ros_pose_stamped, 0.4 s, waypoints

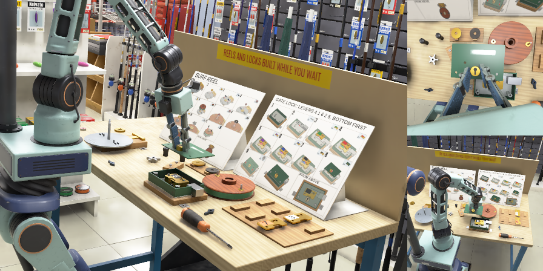R 371 -137 992, 32 13 -94, 37 -93 -1, 27. Base. Camera -475 -1557 1480, 53 81 -27, 85 -52 9
pose: {position: {x: 0.3709, y: -0.1365, z: 0.9925}, orientation: {x: -0.968, y: -0.183, z: -0.170, w: 0.035}}
gripper: {position: 0.0268}
base: {forward: 0.0000, left: 0.0000, turn_left: 0.000}

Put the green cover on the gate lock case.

pose: {position: {x: 0.3059, y: -0.1997, z: 0.9840}, orientation: {x: -0.966, y: -0.188, z: -0.176, w: 0.029}}
gripper: {position: 0.0154}
base: {forward: -0.0004, left: 0.0003, turn_left: 0.000}
